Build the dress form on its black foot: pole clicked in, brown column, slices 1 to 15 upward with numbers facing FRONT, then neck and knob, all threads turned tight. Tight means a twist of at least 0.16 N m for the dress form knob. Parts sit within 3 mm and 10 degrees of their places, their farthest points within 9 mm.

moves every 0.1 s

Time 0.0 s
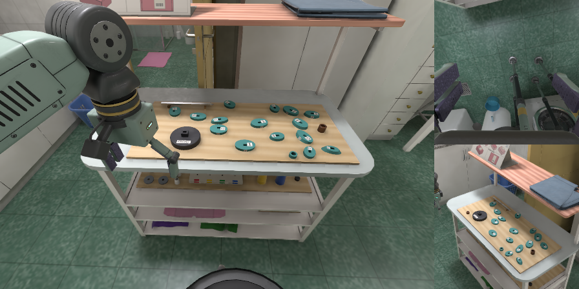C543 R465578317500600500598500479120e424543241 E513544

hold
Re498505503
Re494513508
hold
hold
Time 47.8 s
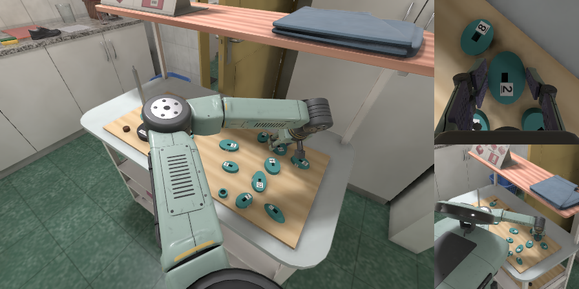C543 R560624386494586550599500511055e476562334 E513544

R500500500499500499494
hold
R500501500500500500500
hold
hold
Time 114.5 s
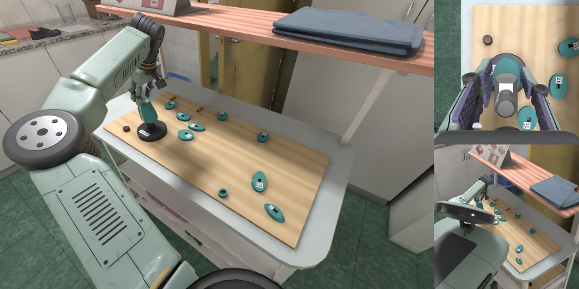C543 R434589410463589526557500582040e441553307 E513544

hold
hold
R500501500500500500515
hold
hold
hold
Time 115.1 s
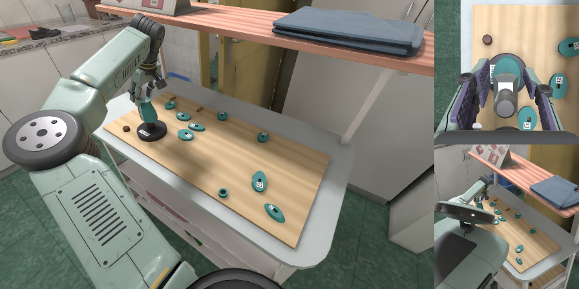C543 R434589409463589526557500582052e440553307 E513544

hold
hold
R502497499
R506492496
R510488493500498500500
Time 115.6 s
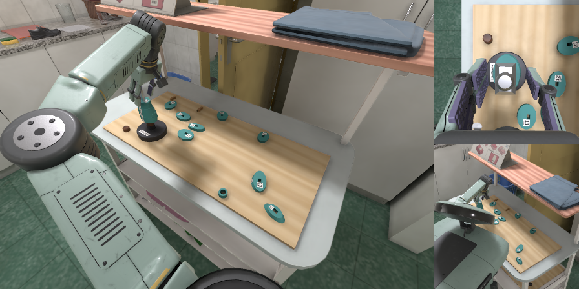C543 R436587408463589526557500582055e441553307 E513544

R512488492499496500500
R516493489499491499500
R523501484499486498500
R532509479499483498504
R538516477498482498500
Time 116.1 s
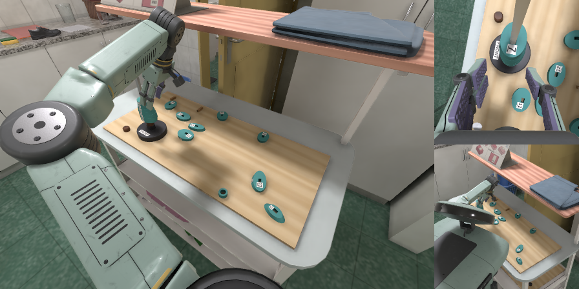C543 R448587400461591516537500593057e442550307 E513544

R541522476498482497500
R543524476498482497500e505502506
R545525477498483496500e508497507
R547524478499483496500
R547523480499483496500
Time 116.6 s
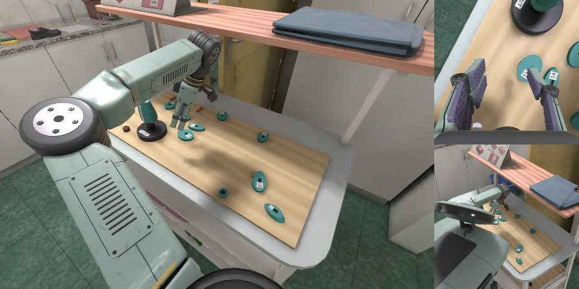C543 R472599388463593502505500600059e445550311 E513544

R547521482499484496500e514497512
R549520483499484496500e516495512
R551518484500483495500
R552517486500483495500
R551515488501483496500
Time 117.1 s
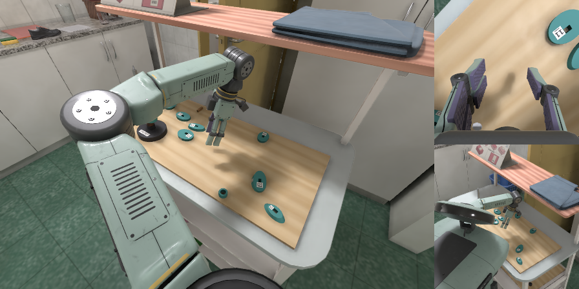C543 R499609380471595491474501597059e454551318 E513544

R553513490501483497500
R553511491501483497500
R554509492501482497500
R554507494501482497500
R551505496501483498500
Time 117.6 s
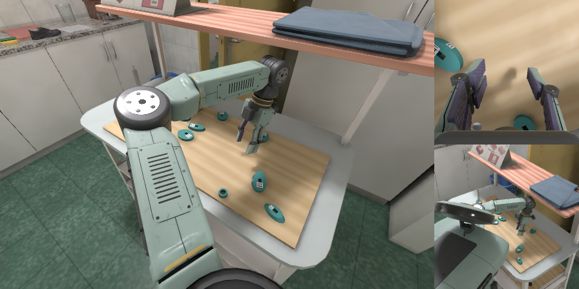C543 R529614376479597485445501583059e468555329 E513544

R545504497501485499500
R535502498501488499500
R523501499500492499500
R512500500500496500500
hold
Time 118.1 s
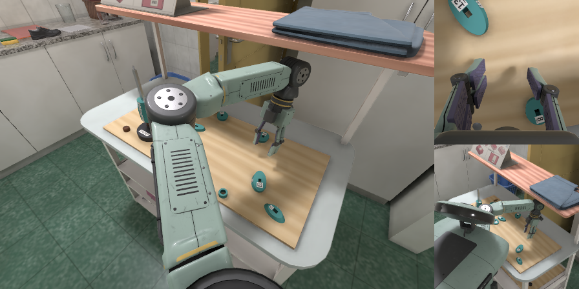C543 R543615375482597482432501573059e479556334 E513544

hold
hold
hold
hold
B502504500
B505512500
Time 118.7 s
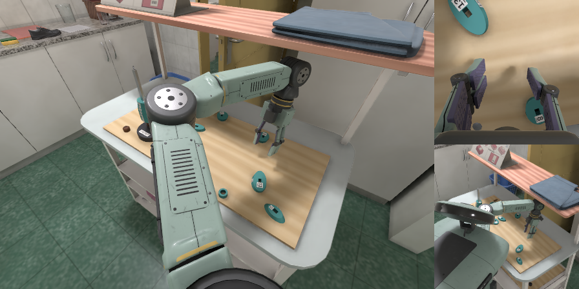C543 R542615375482597483432500573059e479556334 E513544

B509520500
B513527500
B515533500
B517537500
B518538500
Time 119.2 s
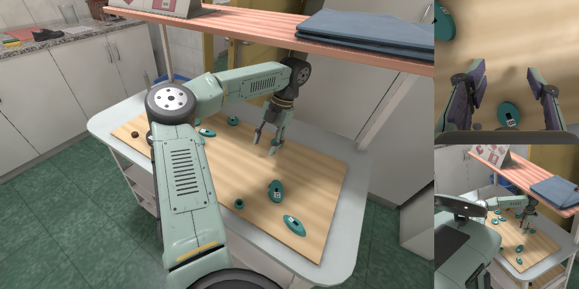C543 R543615375482597483432500573059e479556334 E513544

B517537500
B515533500
B513528500
B511523500
B507516500
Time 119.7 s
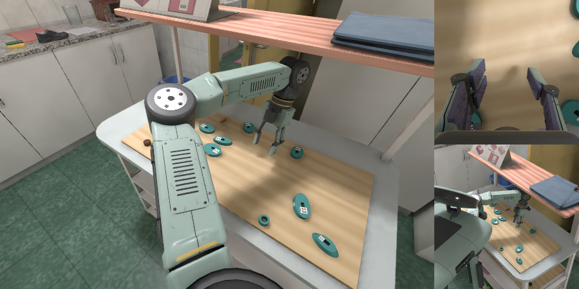C543 R542615375482597483432501573059e479556334 E513544

B503507500
hold
hold
hold
hold
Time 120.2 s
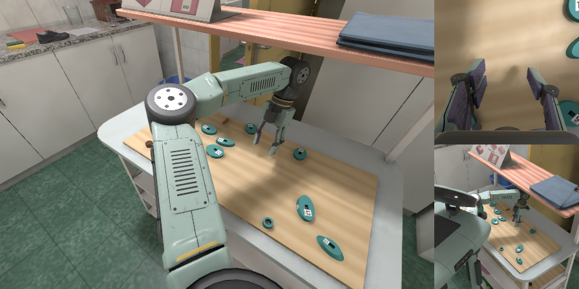C543 R543615375482597483432501573059e479556334 E513544

hold
R506499500499499501500
R513499500498497503500
R525502499497494505500
R535506498497491506500e544499509
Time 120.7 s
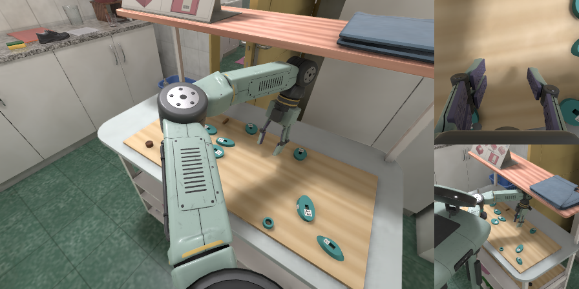C543 R548615375479596479428500570059e487556336 E513544

R543507500497487506500e553498507
R545504503497485504500e554505506
R545499505498485501500e548509503
R542496506498486500500e545507499
R533496504498490500500e538508498
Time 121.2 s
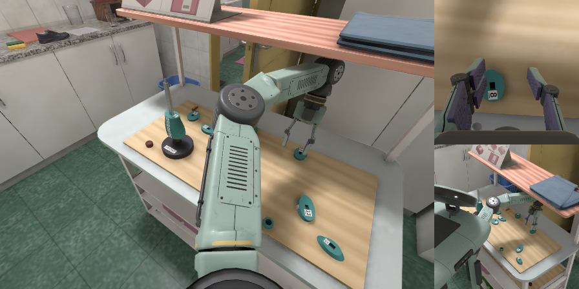C543 R572616377480593468413499549059e514559338 E513544

R522500503497493500500
R511502502498496500500
R503503501
R500502500500500500500
hold
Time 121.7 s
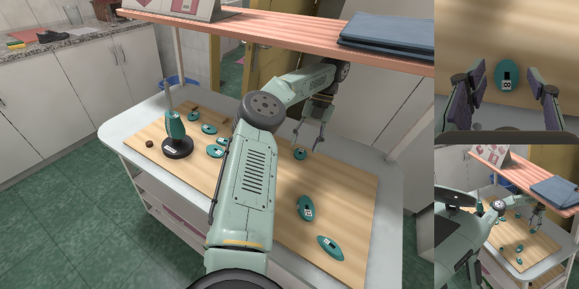C543 R578616378482591464410500543059e523562338 E513544

hold
hold
R500505500
R500511500499501500500
R500516500
R501516500500500500493
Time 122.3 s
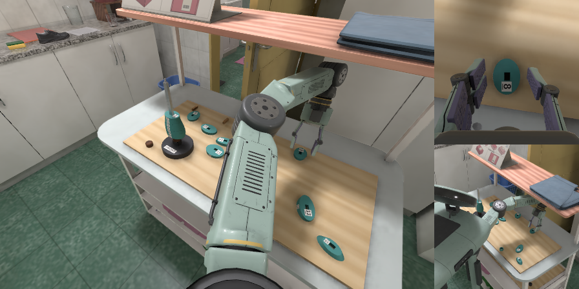C543 R578620378482591463410500544059e523564338 E513544

R500512500
R499507500
R500503501
hold
hold
